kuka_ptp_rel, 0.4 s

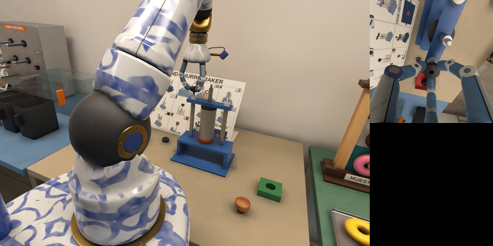R joints 19 33 38 86 -22 68 -146, 558 58 286, 0 -1 -100, -98 19 0, 24, tips 0 -19 146, 17 10 146, -20 11 146. Torso joints 579. Base. Camera -162 -204 511, 83 34 -44, 40 -91 5

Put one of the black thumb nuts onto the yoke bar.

PTP_REL {A1 -0.06, A2 0.42, A3 -0.21, A4 0.64, A5 -0.31, A6 -0.98, A7 0.23}
GRIP(10.0)
